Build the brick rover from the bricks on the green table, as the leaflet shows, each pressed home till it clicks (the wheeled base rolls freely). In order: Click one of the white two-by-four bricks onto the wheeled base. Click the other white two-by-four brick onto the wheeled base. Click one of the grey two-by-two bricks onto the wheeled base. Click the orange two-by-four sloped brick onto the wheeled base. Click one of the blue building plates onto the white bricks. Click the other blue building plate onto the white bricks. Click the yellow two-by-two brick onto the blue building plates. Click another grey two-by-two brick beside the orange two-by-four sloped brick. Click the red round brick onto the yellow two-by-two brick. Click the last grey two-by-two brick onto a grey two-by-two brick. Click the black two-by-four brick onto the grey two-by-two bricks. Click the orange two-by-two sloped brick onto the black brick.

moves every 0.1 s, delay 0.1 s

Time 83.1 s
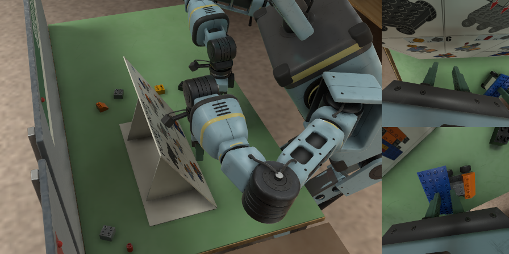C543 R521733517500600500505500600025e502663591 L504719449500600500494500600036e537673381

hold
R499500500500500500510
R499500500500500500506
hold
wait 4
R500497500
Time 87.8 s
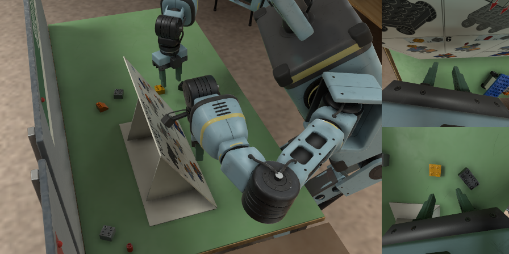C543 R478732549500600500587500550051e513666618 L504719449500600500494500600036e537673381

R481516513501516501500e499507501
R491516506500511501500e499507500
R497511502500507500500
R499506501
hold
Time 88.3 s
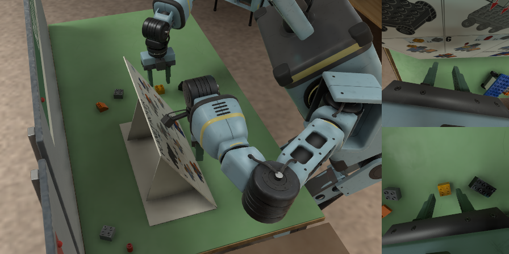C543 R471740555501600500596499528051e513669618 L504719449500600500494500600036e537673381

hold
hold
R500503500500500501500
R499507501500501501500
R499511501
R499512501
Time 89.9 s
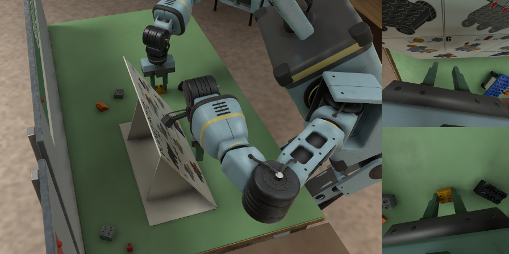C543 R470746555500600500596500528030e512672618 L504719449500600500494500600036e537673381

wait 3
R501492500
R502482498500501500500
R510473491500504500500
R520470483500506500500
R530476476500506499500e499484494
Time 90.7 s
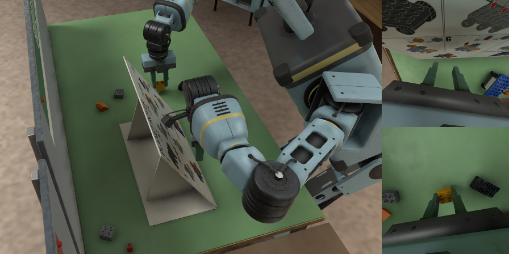C543 R475736551499600500597501523030e513668618 L504719449500600500494500600036e537673381

R536485471500506499500e496485489
R539490468500507500500
R540491467500507500500
R541493468500507499500
R540493468500507499500
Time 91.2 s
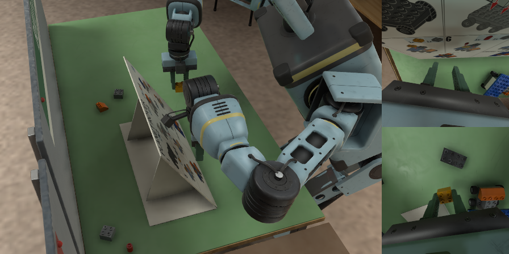C543 R494730536499600500599501512030e509661609 L504719449500600500494500600036e537673381

R540493468500507499500e491487472
R539493468500507500500
R536493471500506500500
R532494474500505499500
R525499480499505499500
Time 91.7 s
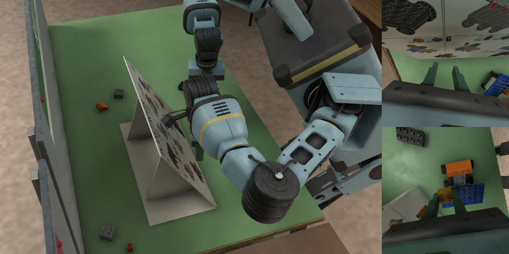C543 R514726519500600501600500499030e505655592 L504719449500600500494500600036e537673381

R518504485499504500500
R510507492
R503508497
R500506500
hold
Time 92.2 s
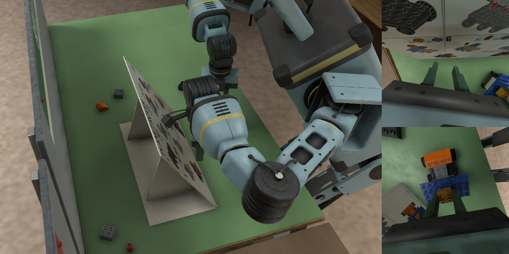C543 R521729513500600500600500495030e503656587 L504719449500600500494500600036e537673381

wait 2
R500500500
R500501501
R501503501
R501504500
R500504500
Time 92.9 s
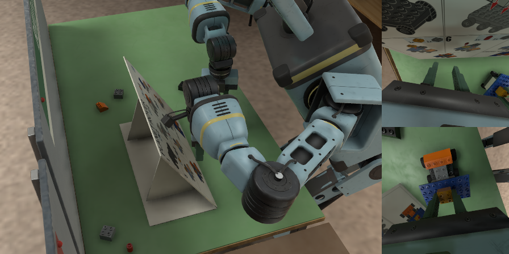C543 R521730514500600500600500495030e503657587 L504719449500600500494500600036e537673381

R500504500
R500506500
R500507500
R500509500
R500510501
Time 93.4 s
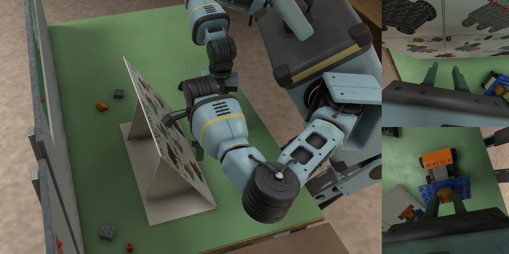C543 R521732513500600499600500495030e502658586 L504719449500600500494500600036e537673381

R500510501
R500509501
R500505501
R500501502e501497499
R500500501
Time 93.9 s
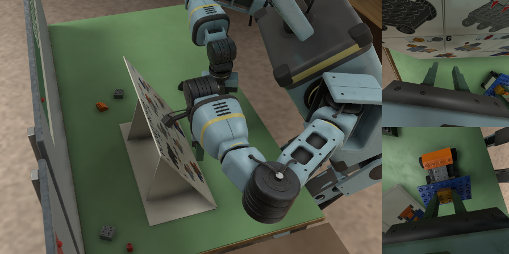C543 R521732513500600499600500495030e503658586 L504719449500600500494500600036e537673381

hold
hold
hold
R500500500500500500511
hold
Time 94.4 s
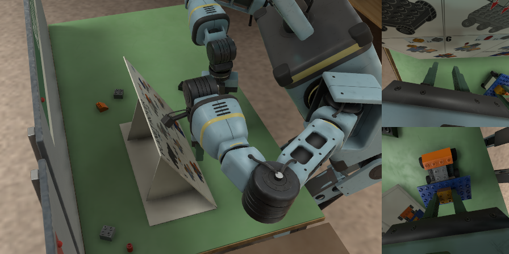C543 R521732513500600500600500495030e503657586 L504719449500600500494500600036e537673381

hold
hold
hold
hold
R500490500
R498480503
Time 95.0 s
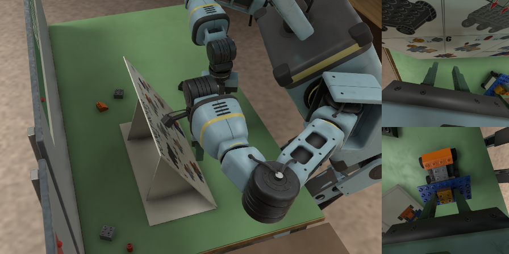C543 R521730513500600500600500495041e503656586 L504719449500600500494500600036e537673381

R486482516
R472489531500500500509
R463496538
R459500538e514505541
R456501536500499500500
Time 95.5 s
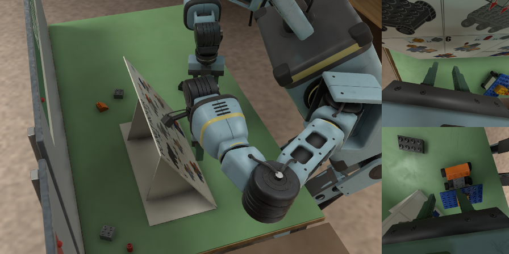C543 R506725529500600499600500495050e509657606 L504719449500600500494500600036e537673381

R454501533
R452501529
R450501525501500500500
R448501521e499504500
R447502517e496504495
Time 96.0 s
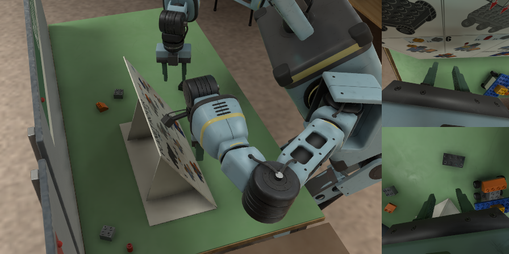C543 R480725545501600500600499496050e512661614 L504719449500600500494500600036e537673381

R445501513e492505488
R445501509500499501500e489507482
R443502504e485506472
R444503499
R449509496
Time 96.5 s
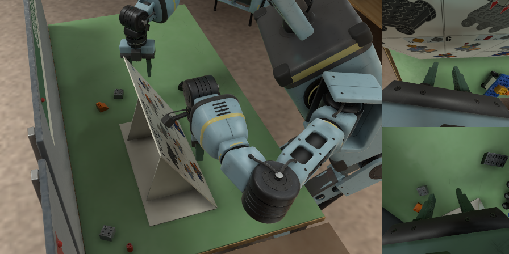C543 R450726550501600500600499496050e506665603 L504719449500600500494500600036e537672381

R454518495
R467524496
R481526497
R491521497
R497515498
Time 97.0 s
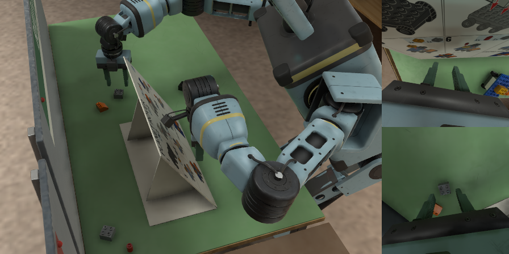C543 R434737549501600499600499496050e500674588 L504719449500600500494500600036e537673381

R499508499501499501500
hold
R500500499500500501500
hold
hold
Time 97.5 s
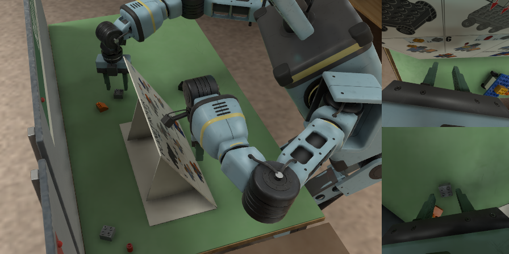C543 R434740548500600500600500497050e500675588 L504719449500600500494500600036e537673381

R500503500
R501507501500501500500
R501511501
R501512501500501499500
R501511500
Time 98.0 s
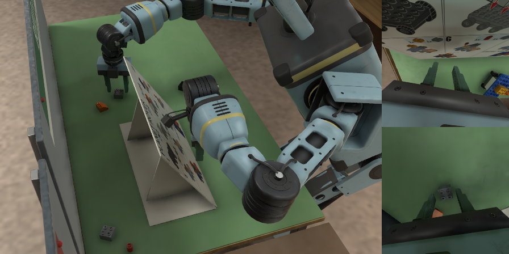C543 R434744549500600500600500496050e500677588 L504719449500600500494500600036e537673381

R501508500
R500504500
R500502500
hold
hold
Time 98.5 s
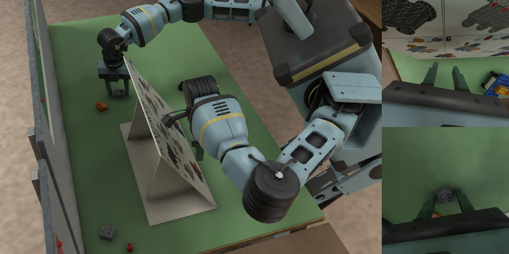C543 R435746549500600500600500496050e500679588 L504719449500600500494500600036e537673381

R500500500500500500460
R500500500500500500460
R500500500500500500460
R500500500500500500465
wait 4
R501491500
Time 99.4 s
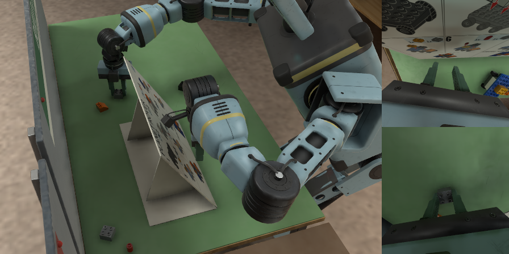C543 R435746549500600500600500496030e500679588 L504719449500600500494500600036e537673381

R505483501
R519483505
R535488509
R546490510e516484545
R551491508e517484540
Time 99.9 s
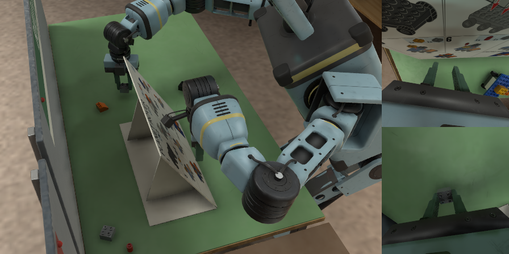C543 R445739551499600500600501496030e505672603 L504719449500600500494500600036e537673381

R553492505e518487536
R553492502e517491531
R553492498500501499500e516492525
R554491494e513490518
R553492489
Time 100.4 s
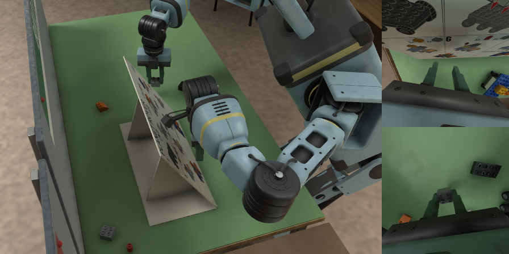C543 R474735552499600500600501495030e514666618 L504719449500600500494500600036e537673381

R552492485
R549492482
R548491479e497491492
R547491475e493488485
R545492472e489489478
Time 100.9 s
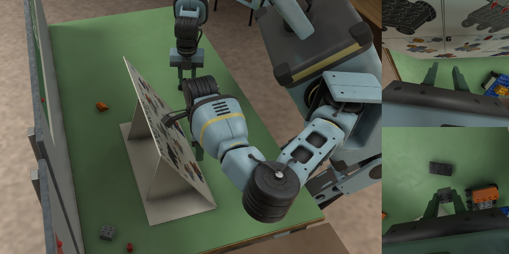C543 R501730542499600500600501495030e514661616 L504719449500600500494500600036e537673381

R540493471e487490473
R535494472e488488470
R528497476
R520502481
R511507489
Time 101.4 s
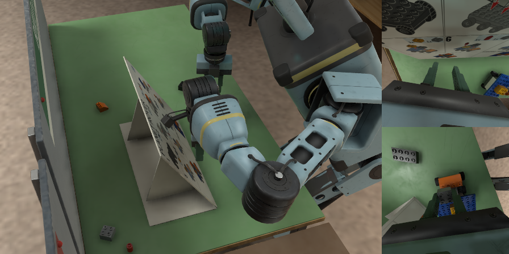C543 R520727528499600500600501495030e507656601 L504719449500600500494500600036e537673381

R504509496
R501506499
R500502500
hold
hold
R500502500
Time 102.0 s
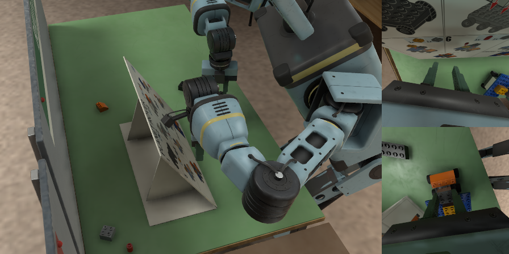C543 R522730526500600500600500495030e506658599 L504719449500600500494500600036e537673381

R499503500
R499505500500499500500
R500505500
R501504500
R500502499
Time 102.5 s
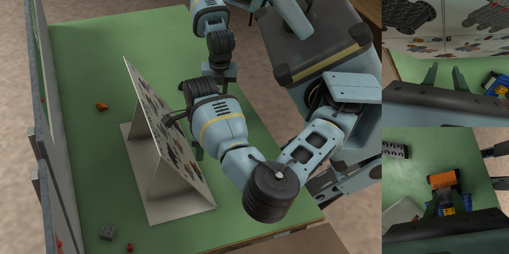C543 R521732526500600500600500496030e506659599 L504719449500600500494500600036e537673381

R500501499
R500502500
R500505500
R500508500
R500509500
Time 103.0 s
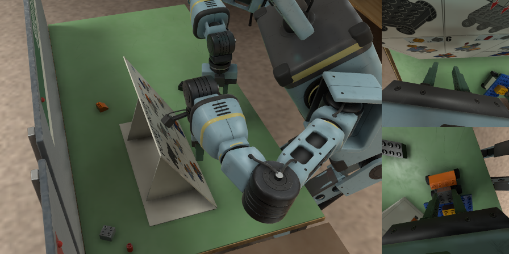C543 R522734525500600500600500496030e505660599 L504719449500600500494500600036e537673381

R500510501
hold
R500509501
R500505501
R500501501
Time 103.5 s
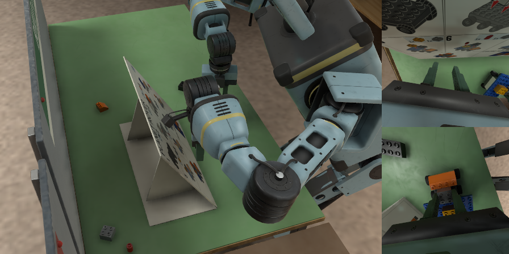C543 R521734525500600500600500496030e505660598 L504719449500600500494500600036e537673381

R500500501
hold
hold
hold
R500500500500500500511
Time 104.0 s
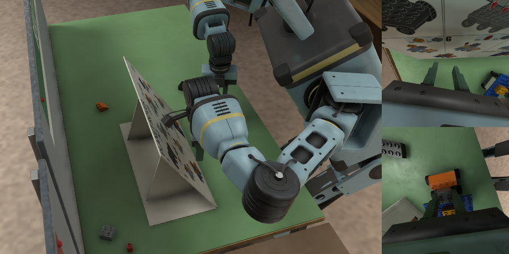C543 R521734525500600500600500496030e505660599 L504719449500600500494500600036e537673381

hold
hold
hold
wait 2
R500492500 L500490499500497500500
R499484501500501500500e504489504 L501479496500492500500
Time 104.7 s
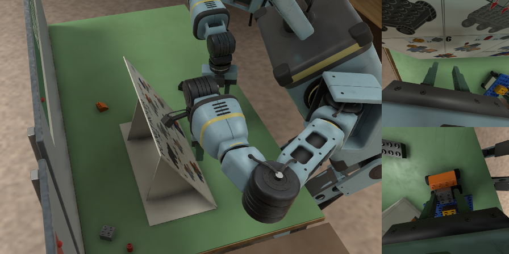C543 R521732525500600500600500496041e505660599 L504716449500600500491500600036e537672381

R494476507500504500500e509484513 L503468487500487500500
R488472515500508500500 L504462477500483500500
R481483526500511500500 L507467466500481500500
R475497536500512500500 L508474456500481500500
R472506539500512499500 L506483449500481499500e537500481
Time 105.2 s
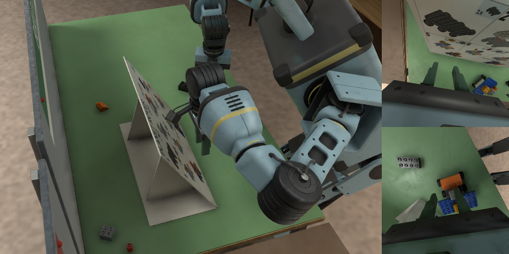C543 R514723536500600500598500480041e513656613 L507700434499600500463499593036e549667373

R473509538500511500500 L502489447500480499500e535502484
R475509534500510500500 L495492448500480500500e527504489
R478508530501509500500 L487492450499481500500e518503493
R481507526501508500500 L473492457499481500500
R486506521500506500500 L461493467499480500500
